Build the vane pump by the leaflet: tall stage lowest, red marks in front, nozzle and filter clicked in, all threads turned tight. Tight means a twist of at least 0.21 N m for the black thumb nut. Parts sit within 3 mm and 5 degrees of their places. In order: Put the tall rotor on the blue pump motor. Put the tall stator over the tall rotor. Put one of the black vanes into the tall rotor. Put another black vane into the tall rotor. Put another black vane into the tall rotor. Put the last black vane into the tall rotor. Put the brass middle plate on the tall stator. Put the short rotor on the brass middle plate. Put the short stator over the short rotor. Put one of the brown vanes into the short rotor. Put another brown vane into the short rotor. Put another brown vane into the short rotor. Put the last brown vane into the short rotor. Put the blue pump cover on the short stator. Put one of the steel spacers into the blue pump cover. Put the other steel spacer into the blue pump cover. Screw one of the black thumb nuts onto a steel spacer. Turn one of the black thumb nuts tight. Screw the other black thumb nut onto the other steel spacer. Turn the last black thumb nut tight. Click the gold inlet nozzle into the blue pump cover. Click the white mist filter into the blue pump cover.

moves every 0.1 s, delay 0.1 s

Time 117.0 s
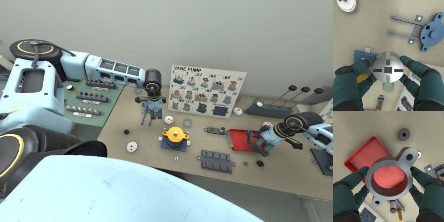C556 R618637297500600500433500426070t520458631i519545631m481545631r481458631e627554227 L488622333500600500497500600041t519528630i519470631m481473631r481526631e419542324 E521557

Li502551468m502549469r502452471 B470530500
Lt499467486i502551468m502549469r502452471 B478521500
Ri501441477m501442477r501556478 Li502551468m502549469r502452471 B488512501
Ri501441477m501442477r501556478 Li502551468m502549469r502452471
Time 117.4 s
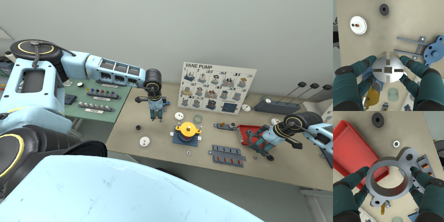C556 R618637298500600500433500426070t520458631i519545631m481545631r481458631e626555227 L488622333501600500497500600041t519528630i519470631m481473631r481526631e418542323 E521557

Ri501441477m501441477r501556478 Li502551468m502549469r502452471
Ri501441477m501441477r501556478 Li502551468m502549469r502452471
Ri501441477m501442477r501556478 Li502551468m502549469r502452471
Ri501442477m501442477r501556478 Li502551468m502549469r502452471
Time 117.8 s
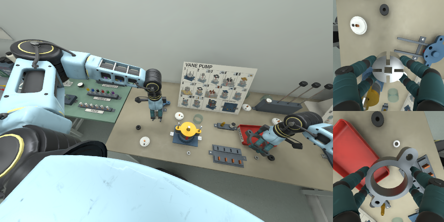C556 R617638297499600500433499426070t520458631i519545631m481545631r481458631e623554225 L487622333500600500497500600041t519528630i519470631m481473631r481526631e415542322 E521557

Ri501442477m501442477r501556478 Li502551468m502549469r502452471
Ri501441477m501442477r501556478 Li502551468m502549469r502452471
Ri502441477m502442477r502556478 Li502551468m502549469r502452471
Ri502441477m502442477r502556478 Li502551468m502549469r502452471
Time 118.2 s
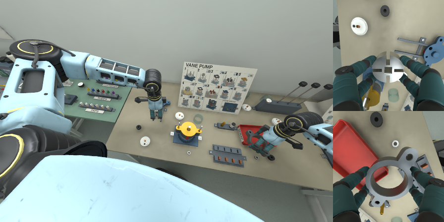C556 R618637297500600500433500426070t520459631i519545631m481545631r481458631e624554226 L488622333500600500497500600041t519528630i519470631m481473631r481526631e416542322 E521557

Ri502441476m502442477r502556478 Li502551468m502549469r502452471
Ri502441476m502442477r502556478 Li502551468m502549469r502452471
Ri502442477m502442477r502556478 Li502551468m502549469r502452471
Ri502442477m502442477r502556478 Li502551468m502549469r502452471
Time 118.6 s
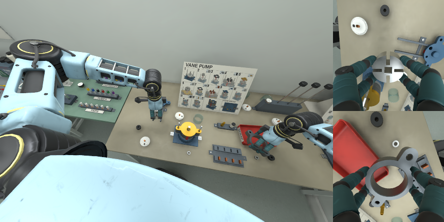C556 R617637297500600500433500426070t520459631i519545631m481545631r481458631e624554226 L488622333500600500497500600041t519528630i519470631m481473631r481526631e415542322 E521557

Ri502442477m502442477r502556478 Li502551468m502549469r502452471
R499497499i502441477m502442477r502556478 L502497498i502551468m502549469r502452471
Ri502441477m502442477r502556478 L509494495500501500500i502551468m502549469r502452471
Ri502442476m502442477r502556478 L520489490500502500500i502551468m502549469r502452471
Ri502442476m502442477r502556478 L533483485500503500500i502551468m502549469r502452471
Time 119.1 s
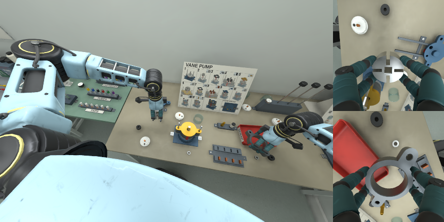C556 R618637297500600500433500426070t520459631i519545631m481545631r481458631e624554225 L489622332500600500497500600041t519528630i519470631m481473631r481526631e416542322 E521557

Ri502442477m502442477r502556478 L544478480500505500500i502551468m502549469r502453471
Ri502442477m502442477r502556478 L552474477500506500500i502551468m502549469r502453471
Ri502442477m502442477r502556478 L556473475499507500500i502551468m502549469r502453471
Ri502442477m502442477r502556478 L558473474499507499500i502551468m502549469r502452471e557489510
